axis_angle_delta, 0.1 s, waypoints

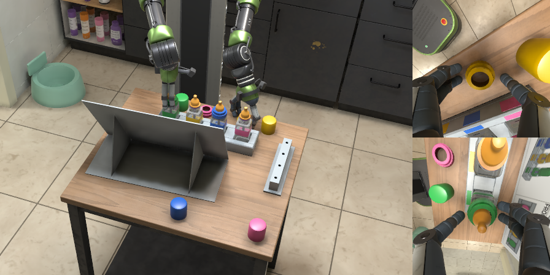R 527 -22 127, 0 4 -100, 100 2 1, 56, tips 0 -37 145, 12 36 146, -12 37 147. L 468 232 17, 0 0 -100, 75 66 0, 65, tips 0 42 146, 12 -40 147, -12 -40 146. Base. Camera 1981 179 1299, -74 -4 -68, -9 99 4

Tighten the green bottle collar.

right position: 0.0 0.0 -0.2; rotation: -0.52 -0.10 -0.85 0.1; gripper: 4.9; thumb: 0.0 0.4 0.1; index: 0.0 -0.4 0.1; middle: 0.0 -0.4 0.0
left position: 0.0 0.0 0.0; rotation: 0.05 -0.19 -0.98 0.5; thumb: 0.0 0.0 0.0; index: 0.0 0.0 0.0; middle: 0.0 -0.1 0.0
base: 0.0 0.0 0.0
